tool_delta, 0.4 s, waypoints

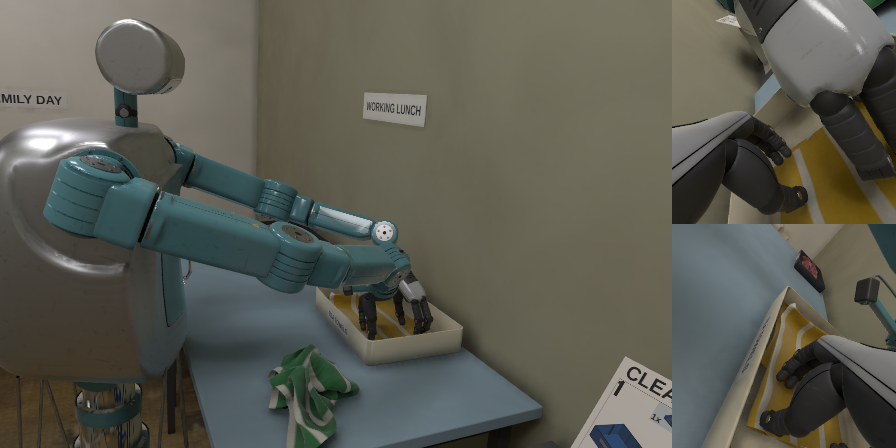R 103 522 1103, 4 100 1, -14 0 99, 41, tips 15 19 125, 21 75 125, 4 75 125. L 204 522 1145, 12 99 8, -56 0 83, 41, tips 15 -19 124, 21 -75 125, 4 -74 125. Base. Camera 551, 1 24 97, 100 -5 0

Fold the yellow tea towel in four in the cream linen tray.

R500499506500500500499t500500500i500500500m500500500 L501499506500500501499t500500500i500500500m500499500 B500500500
